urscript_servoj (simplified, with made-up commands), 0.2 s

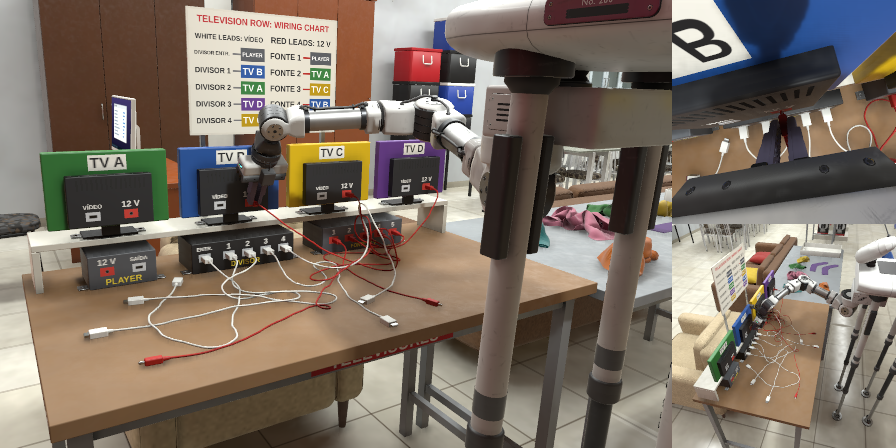R joints 21 106 -94 91 78 -76 73, 850 227 185, 49 0 -87, 0 -100 0, 11. Torso joints 637. Base. Camera -398 771 467, 82 -52 -25, -53 -85 3
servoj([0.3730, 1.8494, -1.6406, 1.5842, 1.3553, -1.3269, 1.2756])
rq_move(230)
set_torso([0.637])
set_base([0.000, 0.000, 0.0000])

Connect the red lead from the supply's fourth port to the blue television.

servoj([0.3626, 1.8518, -1.6577, 1.5532, 1.3495, -1.3024, 1.2623])
rq_move(255)
set_base([0.000, 0.000, 0.0001])
